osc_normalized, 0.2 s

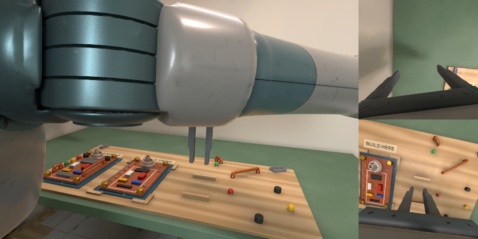R 499 -310 86, 0 0 -100, -11 -99 0, 31. L 804 275 112, 0 0 -100, 8 -100 0, 128. Base. Camera -135 -332 328, 97 13 -20, 14 -99 3

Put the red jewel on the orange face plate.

[-0.120, -0.264, -0.044, 0.000, 0.000, 0.000, 0.51, 0.000, -0.002, 0.001, 0.000, 0.000, 0.000, -1.00, 0.000, 0.000, 0.000]
